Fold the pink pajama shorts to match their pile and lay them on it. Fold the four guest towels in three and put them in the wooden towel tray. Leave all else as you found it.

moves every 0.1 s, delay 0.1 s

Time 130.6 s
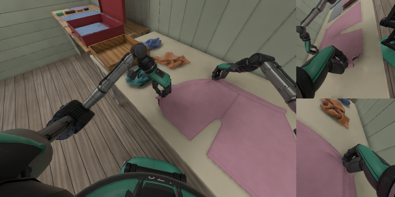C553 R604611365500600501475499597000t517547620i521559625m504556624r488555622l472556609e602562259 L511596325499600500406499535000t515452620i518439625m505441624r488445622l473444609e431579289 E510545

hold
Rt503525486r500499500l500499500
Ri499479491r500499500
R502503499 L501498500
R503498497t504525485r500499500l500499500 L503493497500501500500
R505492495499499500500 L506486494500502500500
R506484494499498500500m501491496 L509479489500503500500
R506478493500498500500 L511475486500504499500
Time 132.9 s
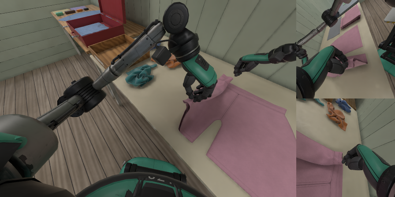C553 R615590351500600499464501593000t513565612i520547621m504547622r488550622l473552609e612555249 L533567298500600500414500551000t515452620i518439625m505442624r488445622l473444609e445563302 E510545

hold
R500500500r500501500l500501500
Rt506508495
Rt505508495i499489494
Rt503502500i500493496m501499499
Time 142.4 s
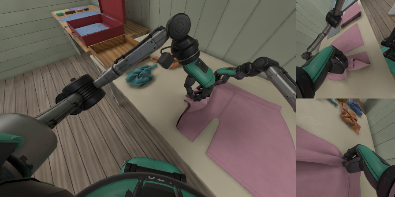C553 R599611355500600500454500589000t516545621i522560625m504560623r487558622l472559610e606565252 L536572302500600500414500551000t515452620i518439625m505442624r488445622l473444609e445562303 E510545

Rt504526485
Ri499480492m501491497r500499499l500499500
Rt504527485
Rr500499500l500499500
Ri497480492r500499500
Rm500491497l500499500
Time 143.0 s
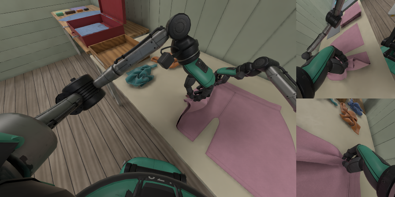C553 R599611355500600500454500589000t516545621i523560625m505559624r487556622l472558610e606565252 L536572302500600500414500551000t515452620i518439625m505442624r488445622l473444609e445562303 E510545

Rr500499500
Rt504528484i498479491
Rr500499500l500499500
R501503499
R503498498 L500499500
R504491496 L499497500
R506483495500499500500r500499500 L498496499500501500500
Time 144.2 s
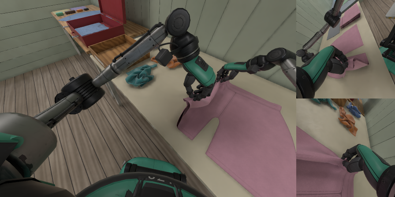C553 R602601352500600500452500588000t516546621i528556625m505559625r487555622l472556610e610561250 L535570302500600500415500552000t515452620i518439625m505442624r488445622l473444609e444561303 E510545

R505484496 L498497498500501500500
R503490497r500498500 L499498499
R501495499i494481491m500489495l500499500
Rt505527484i494480491
Rr500498499
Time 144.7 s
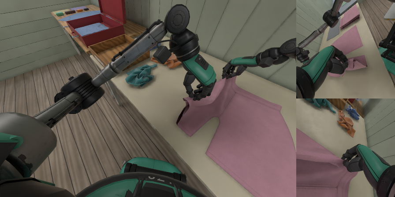C553 R604593350500600499451501587000t515548621i527556625m504559625r487554622l472555610e611559249 L534569301500600500415500553000t515452620i518439625m505442624r488445622l473444609e444560303 E510545

Ri490484493m501488495l501499500
hold
Ri491483492
Rt506527484i494481491
hold
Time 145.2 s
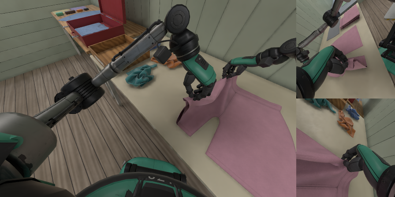C553 R604594350500600499451501587000t513549620i524557625m504560626r487553622l473554610e611558249 L534569301500600500415500553000t515452620i518439625m505442624r488445622l473444609e444560303 E510545

Ri501479490 E495500
Rt511526485 E474500
E442500
E407500
E382500
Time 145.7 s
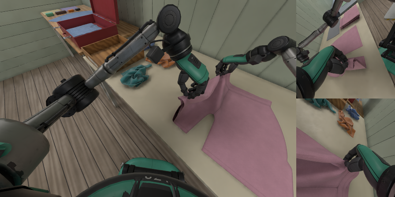C554 R593594358500600499444501583000t509549620i517557625m503561627r487553622l473554610e609558258 L528569304500600500411500546000t515452620i518439625m505442624r488445622l473444609e438560298 E505545

E373500
E382500
E407500
E443500
hold
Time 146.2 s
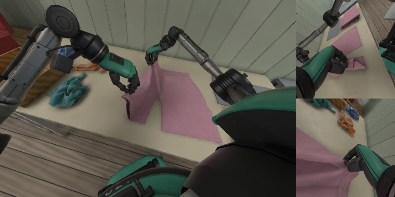C552 R503594389500600499407501537000t509549620i517557625m503561627r487553622l473554610e573559316 L480569308500600500401500488000t515452620i518439625m505442624r488445622l473444609e409561252 E471545

hold
hold
hold
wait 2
B499499500
B496495500
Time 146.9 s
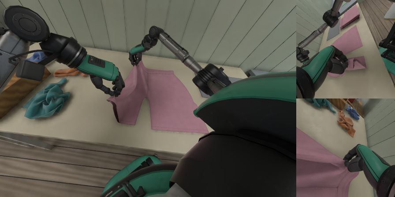C552 R488594389500600499404501528000t509549620i518557625m503561627r487553622l473554610e564559322 L473569306500600500402500479000t515452620i518439625m505442624r488445622l473444609e407561244 E465545

B490488500
B483480500
L504498499 B477473500
B473468500
B470465500
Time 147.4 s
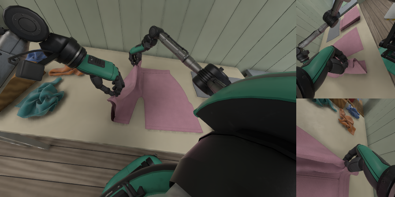C552 R488594389501600499404501528000t509549620i518557625m503561627r487553622l473554610e565559322 L473569306500600500402500479000t515452620i518439625m505442624r488445622l473444609e408561244 E465545

B469464500
B470464500
B473467500
B476472500
B481478500
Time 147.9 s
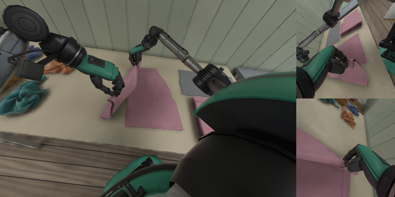C552 R488594389500600499404500528000t509549620i518557625m503561627r487553622l473554610e564559323 L473569306500600500402500479000t515452620i518439625m505442624r488445622l473444609e407561244 E465545

B487485500
hold
hold
hold
hold
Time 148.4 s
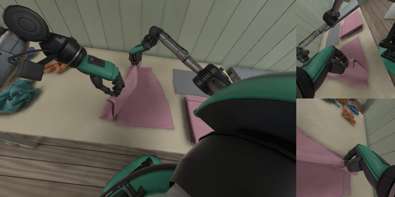C552 R488594389500600499404500528000t509549620i518557625m503561627r487553622l473554610e564559323 L473569306500600500402500479000t515452620i518439625m505442624r488445622l473444609e407561244 E465545

hold
hold
hold
hold
hold
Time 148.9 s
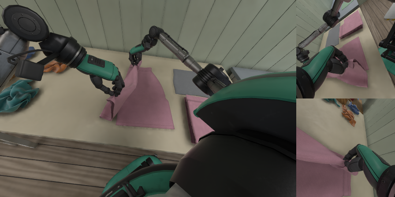C552 R488594389500600499404501528000t509549620i518557625m503561627r487553622l473554610e564559323 L473569306500600500402500479000t515452620i518439625m505442624r488445622l473444609e407561244 E465545

hold
hold
hold
hold
R501500500 L508501499
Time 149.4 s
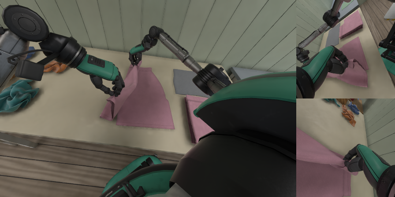C552 R488594389500600499404501528000t509549620i518557625m503561627r487553622l473554610e564559322 L473569306500600500402500479000t515452620i518439625m505442624r488445622l473444609e407561244 E465545

R503501501500499500500 L517502499e502495504
R505502501 L526504499e502492507
R505503501500498500500 L530506498e506495509
R506504502 L533509497e511502510
R505503502501498500500 L533509498e514503509
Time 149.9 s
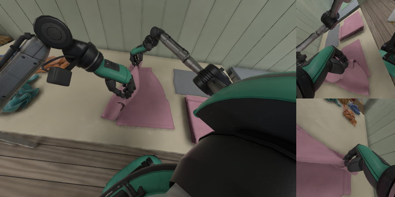C552 R490596390501600499403501525000t509549620i518557625m503561627r487553622l473554610e564559322 L484572305500600500402500479000t515452620i518439625m505442624r488445622l473444609e409559247 E465545

R506504502 L532510498r500501500
R506504501500498500500 L531510498
R506505501 L530512498
R505504501500498500500 L529513498
R505504502 L528514498
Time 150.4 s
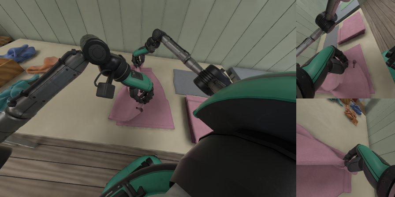C552 R493598391500600500403501523000t509549620i518557625m503561627r487553622l473554610e565560322 L500578304500600500402500479000t515452620i518439625m505442624r488446622l473444609e417561251 E465545

R505503501 L528516498
R505503501500499500500 L528517498e513503506
R505504501 L528518498e508494508
R505505501500499500500 L526520499e505487509
R505505501 L526521499e505484510
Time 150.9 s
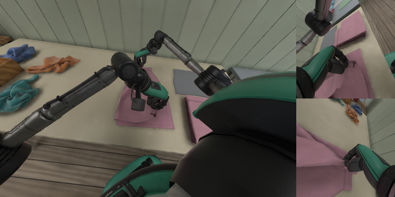C552 R495600391500600500402500521000t509549620i518557625m503561627r487553622l473554610e566560321 L515587303500600500402500479000t515452620i518439625m505442624r488446622l473444609e424562255 E465545

R505505501500499500500 L525523498e506484510
R505505500500499500500 L524523498e508486509
R504503500 L518519499e508493506
R503502500501499500500 L513513499e507500503
L506507499
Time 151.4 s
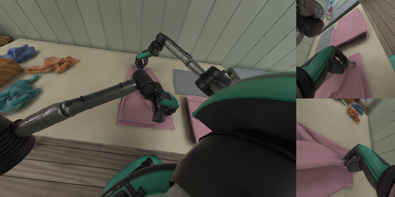C552 R498603392500600500402500519000t509549620i518557625m503561627r487553622l473554610e567561321 L526598302500600500402500479000t515452620i518439625m505442624r488446622l473444609e428555260 E465545

hold
hold
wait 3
R500499500 L501499499500501500500
hold
hold
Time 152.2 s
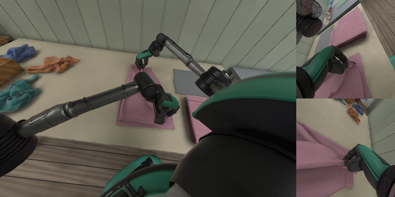C552 R498603392500600500402500519000t509549620i518557625m503561627r487553622l473554610e567561321 L528599302500600500402500479000t515452620i518439625m505442624r488446622l473444609e429556260 E465545

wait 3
R498501500
R494503500
R490505500
R488506501
R489505501
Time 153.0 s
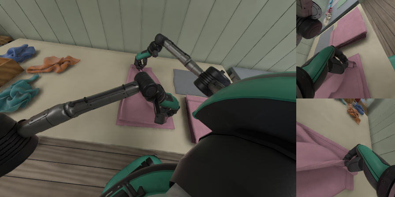C552 R496604392500600500402500519000t509549620i518557625m503561627r487553622l473554610e565561321 L528599302500600500402500479000t515452620i518439625m505442624r488446622l473444609e429556260 E465545

R492504500
Rt509516492i502485494m501490495r500502500l499503500
Rt507496501i503497498m501497497r500507500l500505500
R500500500t506482504i502506500m501502498r501510500l499510500
Rt506479505i501507500m500503499r501509499l500506500
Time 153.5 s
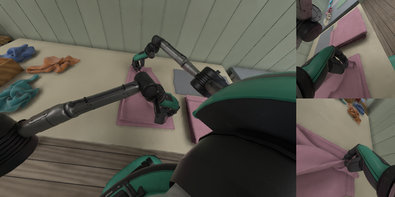C552 R492606392500600500402500519000t510548620i520558625m504562627r487556622l472556610e563562322 L528599302500600500402500479000t515452620i518439625m505442624r488446622l473444609e429556260 E465545

Rt504481503i500507500m500504500l500507500
Rt502488501i500503500m500502500r500502500
Rt501493500
Rt500499500i500502500m500503500r500503500l500504500
Rt499496500i500508500m500508500r500509500l500509500
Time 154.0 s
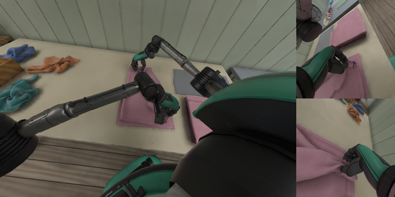C552 R492606392500600500402500519026t516524624i521565625m504565625r488565622l472566610e563562322 L528599302500600500402500479000t515452620i518439625m505442624r488446622l473444609e429556260 E465545

Rt499496500i500509500m500509500r500509500l500510500
hold
hold
Rr500501500
R500499500t500499500i500501500m500501500r500501500l500501500
R500495500r500501500 L501501499
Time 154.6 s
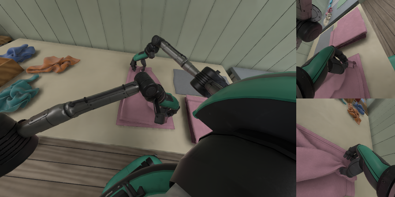C552 R492606392500600500402500519040t515519624i521574625m504574625r488574622l472577610e563562322 L528599302500600500402500479000t515452620i518439625m505442624r488446622l473444609e429556260 E465545

R500490499t500498500i500502500m500502500r500502500l500502500 L502503497
R500484499 L503505495
R500481500t500498500i500502500m500502500r500503500l500502500 L503507494
R500479500r500502500 L503508494
R501479500t500498500i500502500m500502500r500502500l500502500 L503508494
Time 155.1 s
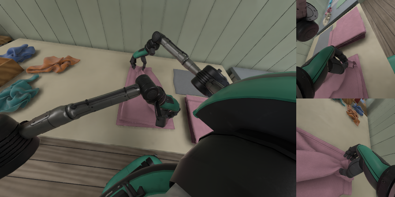C552 R492600392500600500402500519044t515517624i521576625m504576625r488577622l472579610e563560322 L529601300500600500402500479000t515452620i518439625m505442624r488446622l473444609e430557260 E465545

R500479500t500498500m500502500 L503507495
R500480499t500498500i500502500m500502500r500502500l500502500 L504507495
R500484499 L503506495
R500489500 L502504496t504477487
R500494500 Lt503485493i502516494m500506498r499497500l500497500
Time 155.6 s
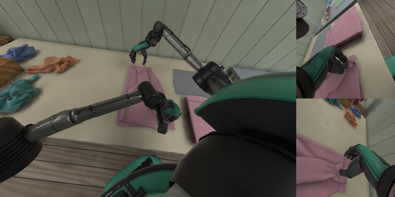C552 R492590392500600500402500519049t515515624i521579625m504579625r488580622l472581610e563557323 L530605298500600500402500480000t515452620i518439625m505442624r488446622l473444609e430559259 E465545

Lt501504501i502506498m500499500r499493500l500493500
Lt500517504i502498500m499495501r500491500l499491500
Lt499520504i501496500m499494501r500492500l500493500
Lt499518504l500496500
Lt499506501m500498500r500498500
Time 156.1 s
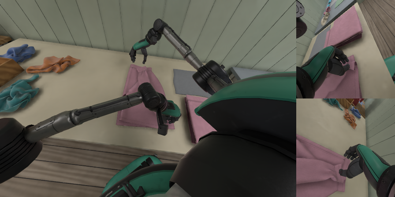C552 R492589392500600500402500519049t515515624i521579625m504579625r488580622l472582610e563557324 L531605297500600500402500479012t516465623i521438625m504437625r487437622l472435609e430559259 E465545

Ll500499500
Lt500500499i500498500m500498500r500498500l500497500
Lt500506500i500493500m500492500r500492500l500492500
Lt500509500i500491500m500491500r500490500l500490500
Lm500493500
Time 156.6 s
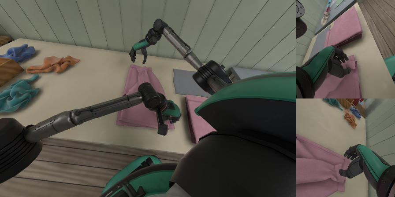C552 R492589392500600500402500519049t515515624i521579625m504579625r488580622l472582610e563557324 L531605297500600500402500479029t515475624i521431625m504431625r487430622l472428609e430559259 E465545

hold
hold
hold
hold
L499490500t500502500i500498500m500498500r500498500l500498500
L498480500
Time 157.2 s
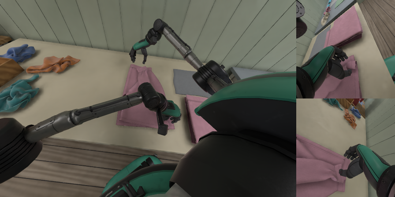C552 R492589392500600500402500519049t515515624i521579625m504579625r488580622l472582610e563557324 L531605297500600500402500479040t515481624i521426625m504426625r487425622l472423609e430559259 E465545

L496472500t500505500i500495500m500495500r500496500l500495500
L493471500500499500500e493485503
L490474500500497500500l500498500e489480503
L488479501500495500500e486477501
L485483502500495500500e486483498
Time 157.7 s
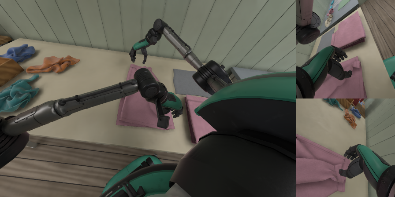C552 R492589392500600500402500519049t515515624i521579625m504579625r488580622l472582610e563557324 L527592298500600500403500477050t514485624i521421625m504421625r487421622l472418609e427552260 E465545

L483484502500495500500e486494495
L480485502499495500500e485499493
L477485502499494500500e483498492
L473486503500494500500
L471487503500495500500
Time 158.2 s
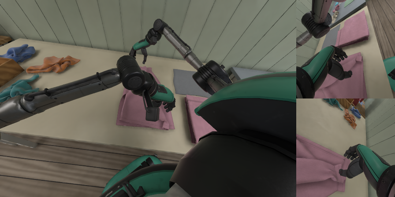C552 R492589392500600500402500519049t515515624i521579625m504579625r488580622l472582610e563557324 L517584299500600500406500467050t514486624i521421625m504420625r487421622l472418609e419548258 E465545

L468488504500495500500
L466489504500494501500
L463490504500494501500
L461490505499495500500
L457492505499495500500
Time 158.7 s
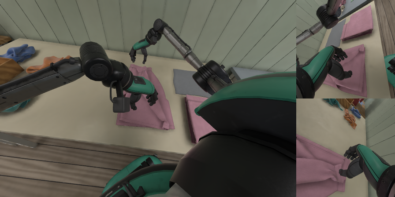C552 R492589392500600500402500519049t515515624i521579625m504579625r488580622l472582610e563557324 L499578301500600500410500457050t514486624i521421625m504420625r487421622l472418609e407546250 E465545

L455493505500495500500
L452494506500495501500e477495475
L450495506500494501500
L447496507500494500500
L447497506499495500500
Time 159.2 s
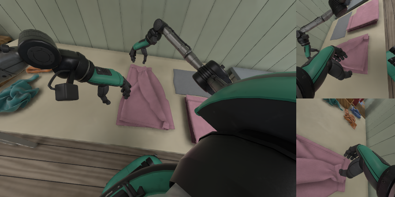C552 R492589392500600500402500519049t515515624i521579625m504579625r488580622l472582610e563557324 L474575305500600500414500448050t514486624i521421625m504420625r487421622l472418609e395544238 E465545

L455498505499496500500
L468499504500497501500
L484500502
L495500501
hold
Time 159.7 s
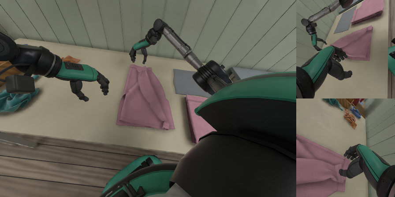C552 R492589392500600500402500519049t515515624i521579625m504579625r488580622l472582610e563557324 L457574307500600500417500444050t514486624i521421625m504420625r487421622l472418609e389545228 E465545

hold
R501501497500499499500t500497500i500502500m500502500r500502500l501503499
R502502494499497497500
R504504491499496495500t500493500i500507500m500507500r500506500l500506500
R505505489500495493500t500498500i500502500m500502500r500502500l500502500
R505505488500494493500t500494500i500506500m500506500r500506500l500502500
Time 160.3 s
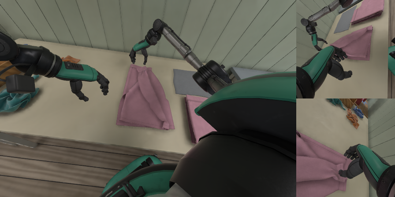C552 R493590390504600500401504515056t515511625i521582625m504582625r487583622l473586609e563557324 L457574307500600500417500444050t514486624i521421625m504420625r487421622l472418609e389545228 E465545

R505505487499494493500t500498500i500502500m500502500r500502500l500502500
R505506487499494493500t500493500i500507500m500507500r500508500l500504499
R505506488500494492500t500498500i500502500m500502500r500502500l501501500
R505505488500494492500t500493500i500507500m500507500r500507500l500506498
R505505487499494493500t500497500i500503500m500503500r500502500l499506498
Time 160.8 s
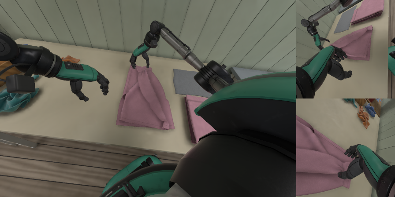C552 R497593384517598500402517505070t515504625i521589625m504590625r487590622l473588609e565557323 L457574307500600500417500444050t514486624i521421625m504420625r487421622l472418609e389545228 E465545

R505505487499494493500t500492500i500507500m500507500r500507500l499508497
R505505488499494493500t500497500i500503500m500503500r500503500l500504499
R504504491500496495500t500493500i500507500m500507500r500508500l500506497
R503504493500497496500t500490498i500507500m500511500r500508500l500508496
R502506496r500508500
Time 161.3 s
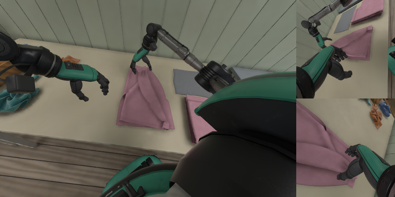C552 R499596378529596502404529495086t515496625i521597626m504597625r487598622l472597606e566557323 L457574307500600500417500444050t514486624i521421625m504420625r487421622l472418609e389545228 E465545

R501510498i500505499r500506500
R501516500
R501519500
R501517500
R502511500
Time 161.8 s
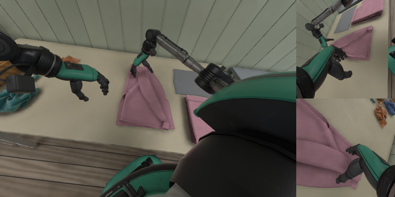C552 R500602376531595502405531493096t515488623i521605625m504606625r487607622l472604602e566559322 L457574307500600500417500444050t514486624i521421625m504420625r487421622l472418609e389545228 E465545

R506505500e505498499
R510502501e508496499
R515500502
R518501501
R521500502
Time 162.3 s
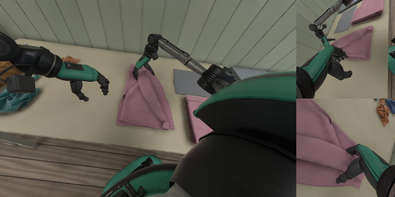C552 R504606377531595502405531493096t515488623i521605625m504607625r487607622l472604602e569558321 L457574307500600500417500444050t514486624i521421625m504420625r487421622l472418609e389545228 E465545

R521500502
R521500502
R520499503
R520500502
R521500503
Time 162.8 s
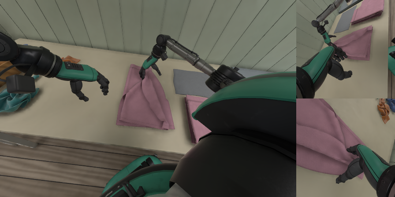C552 R515606378531595502405531493096t515488623i521605625m504607625r487607622l472604602e576557319 L457574307500600500417500444050t514486624i521421625m504420625r487421622l472418609e389545228 E465545

R522500503
R522499503
R522498503
R522498503m500499500r500499500
R522496503
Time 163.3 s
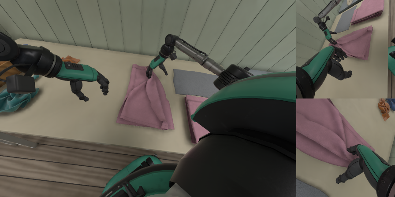C552 R526605379530595502405530493096t515488623i521606624m504607625r487607622l472604602e582554316 L457574307500600500417500444050t514486624i521421625m504420625r487421622l472418609e389545228 E465545

R520495502
R516494502
R513492502
R511488501
R510484501
